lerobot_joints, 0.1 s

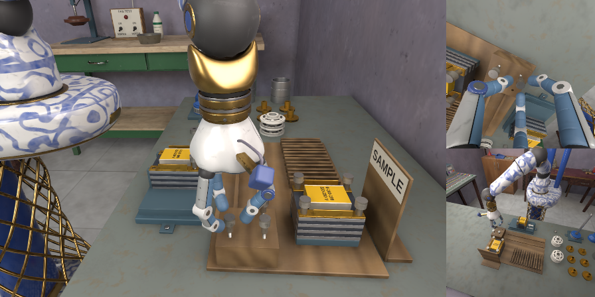R joints 2 58 -44 88 47 54 122, 513 -261 83, 0 1 -100, -100 6 0, 30, tips 0 -23 147, 20 11 147, -20 11 147. Torso joints 576. Base. Camera 541 -579 355, -9 88 -47, 100 8 -3
{"j1.pos": 2.1, "j2.pos": 57.6, "j3.pos": -43.6, "j4.pos": 88.2, "j5.pos": 46.9, "j6.pos": 54.2, "j7.pos": 121.9, "grip.pos": 21, "thumb_x.pos": 0.0, "thumb_y.pos": -22.8, "thumb_z.pos": 146.7, "index_x.pos": 19.6, "index_y.pos": 11.5, "index_z.pos": 146.5, "middle_x.pos": -19.9, "middle_y.pos": 11.4, "middle_z.pos": 146.5, "t1.pos": 576.3, "forward.pos": 0.0, "left.pos": 0.0, "turn_left.pos": 0.0}

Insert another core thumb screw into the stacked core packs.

{"j1.pos": 2.3, "j2.pos": 58.1, "j3.pos": -43.3, "j4.pos": 88.2, "j5.pos": 47.3, "j6.pos": 53.6, "j7.pos": 121.7, "grip.pos": 13, "thumb_x.pos": 0.0, "thumb_y.pos": -17.8, "thumb_z.pos": 146.7, "index_x.pos": 16.6, "index_y.pos": 9.5, "index_z.pos": 146.5, "middle_x.pos": -15.9, "middle_y.pos": 9.4, "middle_z.pos": 146.5, "t1.pos": 576.3, "forward.pos": -0.1, "left.pos": -0.1, "turn_left.pos": 0.0}
